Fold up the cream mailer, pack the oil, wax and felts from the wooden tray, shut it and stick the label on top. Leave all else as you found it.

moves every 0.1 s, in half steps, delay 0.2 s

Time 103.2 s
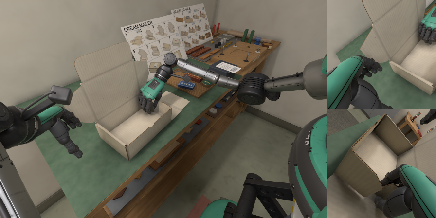C541 R487613388485599503436492424007t515538622i520562625m504557625r487554622l473557609e583582377 L444579320525596515544502410086t515504625i521404626m504402625r488403621l472404607e487581240

L445510558t500500499m500501500
L472510567500498500500t500497500i500501500m500502500
Rt500497501 L511508562t500501500i501500500m500501500
Rt500496501i501498500m500501500 L535506538i500499500
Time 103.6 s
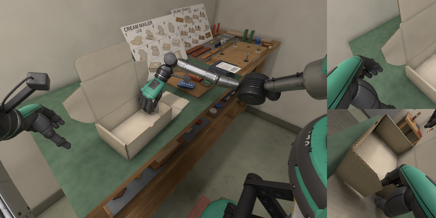C541 R487613388485599503436492424006t515538622i520562625m504557625r487554622l473557609e583582377 L433578325528594520559499419077t515499625i521407626m504406625r488406621l472405607e484577246

Rt500495501 L544504511
L545506490
L545508482i500501500
Rt500499501i500497500m500499500 L548510481
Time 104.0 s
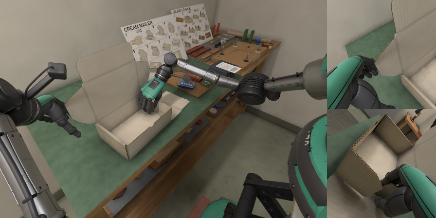C541 R487613388485599503436492424007t515538622i521562625m504557625r487554622l473557609e583582377 L439578332528594520559500419078t515499624i521406626m504407625r488406621l472405607e485578249

Ri500496500 L551512487i501503500
Rt500500501 L552510500i502504500
L550508511i502504500
Rt500498501i501497500 L548504525i502505501
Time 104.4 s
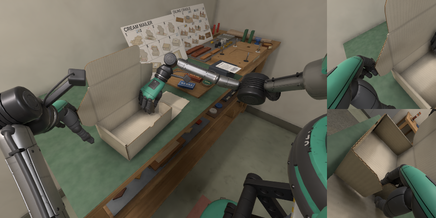C541 R487613388485599503436492424006t515538622i520562625m504557625r487554622l474557609e583582377 L449579327527594520560500420079t515499624i520404625m504407625r488406621l472405607e489584243

Rt500496501i501498500m500501500 L542502537
Rt500495501 L533500547
Ri500499500 L523500554
Rt500494501 L513502559
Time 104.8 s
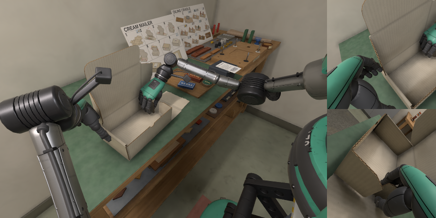C541 R487613388485599503436492424006t515538623i520562625m504557625r487554622l474557609e583582377 L459579330527594520560500420077t515499624i521407625m504407625r488406621l472405607e492586243

Rt500496501 L505502562
Rt501498501i501497500m500499500 L495502561i501499500
Rt501500501 L488504557i501498500
L489506541i501497499
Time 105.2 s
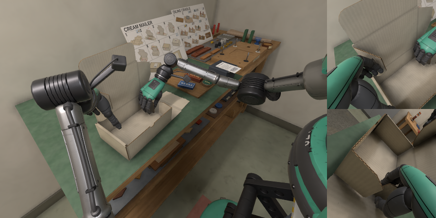C541 R487613388485599503436492424007t515537622i520561624m504557625r487554622l473557609e583582377 L463578340528594520559499419076t515499624i521410626m504407625r488406621l472405607e491585251

Ri500496500 L494506519i500498499m501498500
Rt500498501i500497500 L502508483i499498500
Rt500497501m500501500 L508508456
Rt500496501i500498500 L505510439
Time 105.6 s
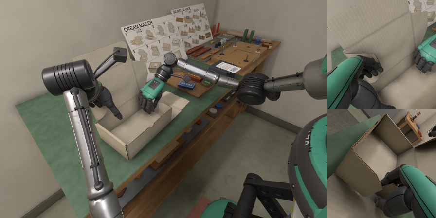C541 R487613388485599503436492424006t515538623i521562625m504556625r487554622l473557609e583582377 L462578348528594520559499419076t515500624i522408625m503408625r488406621l472405607e490583257

Rt500495501 L499510434
Rt500494501 L508508433
Rt500495501 L518504437
Rt500498501i500497500m500499500 L516504460
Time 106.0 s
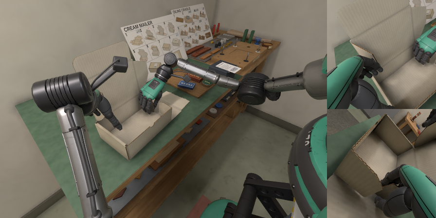C541 R487613388485599503436492424007t515538622i520562625m504557625r487554622l473557609e583582377 L463578336527594520559500420078t515500624i521407626m504406625r488406621l472405607e492586247

Rt501500501 L505506486
hold
hold
Rt501498501
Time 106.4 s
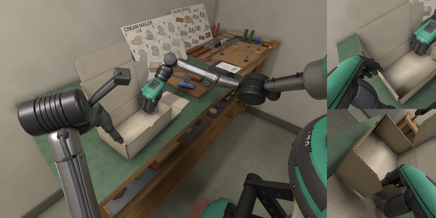C541 R487613388485599503436492424006t515538622i520562625m504557625r487554622l473557609e583582377 L466578326527594520559500419078t515500624i521406626m504406625r488406621l472405607e494588239

Rt500497501i501497500m500501500
Rt500495501i501498500 L502510518497508506500i500499500r500502500l500502501
Ri501499500 L509522546492524520500t500495500i500502500m500502500
Rt500495501 L516532570487536532500t500499500i500501500r500502500l500499500
Rt500497501i500498500 L521538580484540537500t500499500i500499500m500501500r500502500l500502501
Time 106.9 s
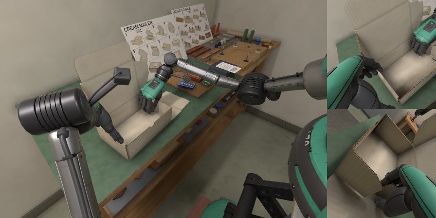C541 R487613388485599503436492424007t515538622i520562625m504557625r487554622l473557609e583582377 L467578327527594519558500418078t515500624i521406626m504406625r488406621l472405607e493588240

Rt500500501i500496500m500499500 L521542580484542537500t500494500i500503500m500502500r500503500l500503501
L518552574486540536500t500497500m500504500
L513562565487534532500i500504500r500502500
L506576547491526524500t500498500i500501500m500501500
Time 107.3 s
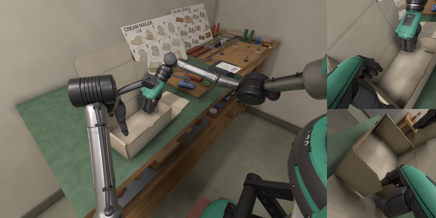C541 R487613388485599503436492424007t515538622i520562624m504557625r487554622l473557609e583582377 L470585341506600505533503406073t515496625i521407626m504408625r488409621l472408608e491585248

Rt500497501i500497500 L498586528495518514500t500493500i500502500m500501500
Rt500496501i500498500m500501500 L493594516497510509500t499500500i500499500
Rt500495501 L492590509497506506500t500503500i500501500
Rt500494501 L495576506
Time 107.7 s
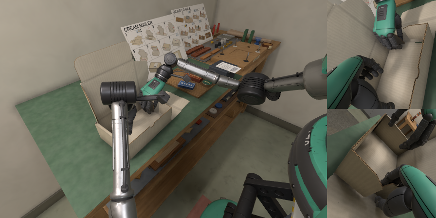C541 R487613388485599503436492424006t515539623i520562625m504556625r487554622l473557609e583582377 L472598350489599499514500401065t515491625i521411626m504411625r488411621l472409608e492585252

L496560504
Rt501498501i501497500 L497544506
Rt501500501m500499500 L497536506
L497542503
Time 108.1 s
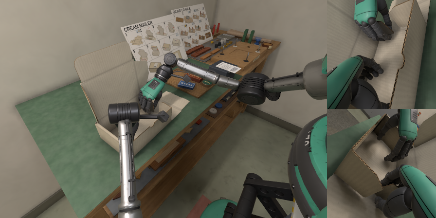C541 R487613388485599503436492424007t515537622i520561624m504557625r487554622l473557609e583582377 L471613350486599498511499401067t515494625i521412626m504412625r488411621l472409608e495589249

Ri500496500 L497548500
Rt501498501i501497500 L496548499i501497500
Rt501496501m500501500 Li502496500
Rt501495501i501498500 Lt502498500
